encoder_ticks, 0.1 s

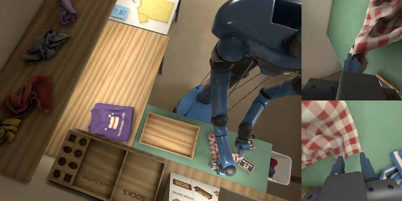R joints -30 43 39 0 -82 -75, 589 77 68, 1 1 -100, 97 25 1, 40. L joints -21 -20 118 -38 -62 -38, 456 203 128, 72 31 -62, -57 -25 -79, 3. Torso joints 746. Base. Camera 611 -430 1398, -25 -8 -96, -32 95 0
1710,2538,2496,2054,1119,1196,40,1809,1820,3395,1610,1340,1612,3,746,0,0,2048

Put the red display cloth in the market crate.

1707,2562,2449,2050,1134,1149,40,1808,1820,3395,1610,1340,1611,0,746,0,0,2048
